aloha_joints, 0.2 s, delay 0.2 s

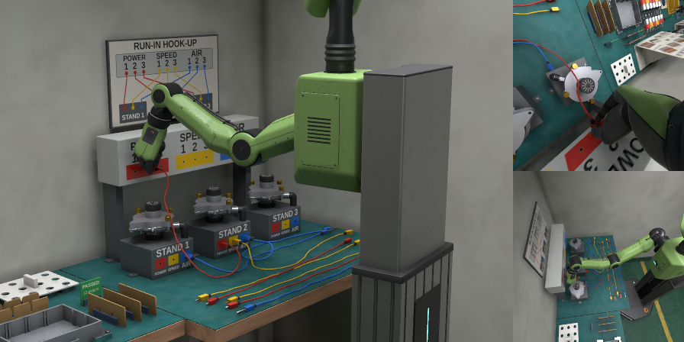R joints 61 -6 59 -98 -101, 713 -137 269, 46 -52 -72, 1 82 -58, 0, tips 15 38 123, 17 58 124, 7 45 63, -10 43 56. Torso joints 714. Base. Camera -798 1504 733, 56 -80 -21, -82 -58 -1
[1.059, -0.101, 1.038, -1.711, -1.765, 0.00, 0.015, 0.038, 0.123, 0.017, 0.058, 0.124, 0.007, 0.045, 0.063, -0.010, 0.043, 0.056, 0.714, 0.000, 0.000, 0.000]

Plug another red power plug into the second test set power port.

[1.104, -0.089, 0.941, -1.655, -1.772, 0.00, 0.020, 0.074, 0.102, 0.024, 0.024, 0.103, 0.007, 0.045, 0.063, -0.010, 0.043, 0.056, 0.714, 0.000, 0.000, 0.000]
